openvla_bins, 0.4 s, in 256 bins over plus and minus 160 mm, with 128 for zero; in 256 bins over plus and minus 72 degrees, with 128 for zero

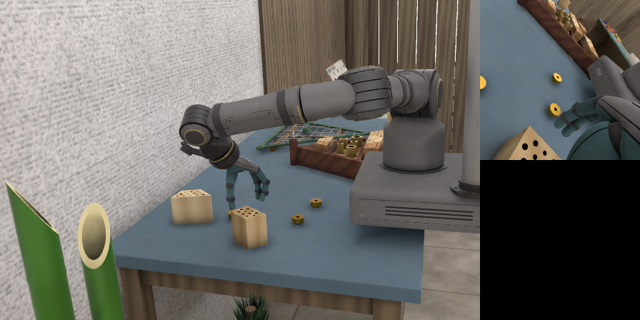R 14 86 1090, 8 95 29, 82 -23 53, 60, tips 13 3 105, 20 76 106, 6 76 105. Base. Camera 491, -8 -96 -28

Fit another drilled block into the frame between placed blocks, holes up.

128 128 128 128 128 128 190 128 128 128 128 128 128 128 128 128 128 128 128
